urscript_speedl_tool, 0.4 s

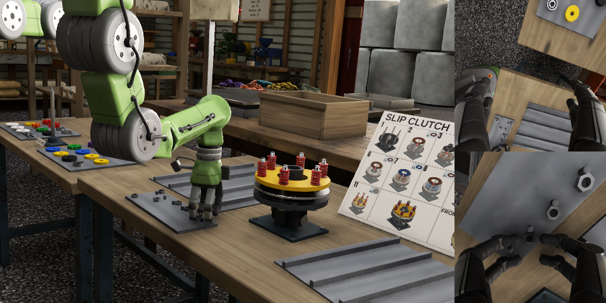R -28 425 1142, 0 100 -1, 21 1 98, 27, tips 18 -22 130, 18 21 130, -18 22 131, -18 -21 130. L -358 215 1568, 0 100 0, 56 0 83, 126, tips 19 74 147, 18 -74 147, -18 -74 146, -18 74 147. Base. Camera 1250, 1 22 98, 100 -6 0

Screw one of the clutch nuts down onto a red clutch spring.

speedl(in_tool([0.000, 0.002, 0.000, -0.01, -0.01, 0.00]), a=5) # right
rq_move(217) # right
set_thumb([0.000, 0.013, 0.001]) # right
set_index([0.000, -0.012, 0.002]) # right
set_middle([0.000, -0.013, -0.001]) # right
set_ring([0.000, 0.012, 0.001]) # right
speedl(in_tool([0.000, 0.000, 0.000, 0.00, 0.00, 0.00]), a=5) # left
rq_move(0) # left
set_thumb([0.000, 0.000, 0.000]) # left
set_index([0.000, 0.000, 0.000]) # left
set_middle([0.000, 0.000, 0.000]) # left
set_ring([0.000, 0.000, 0.000]) # left
set_base([0.000, 0.000, 0.000])
